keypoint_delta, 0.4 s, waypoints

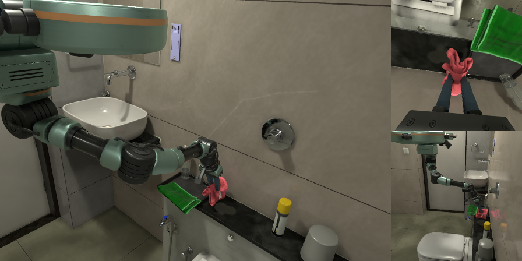R 121 637 867, 24 91 34, -82 0 58, 18. Camera 1293, 3 42 91, 100 -7 0

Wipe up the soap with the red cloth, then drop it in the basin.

R499523501492499505506499494
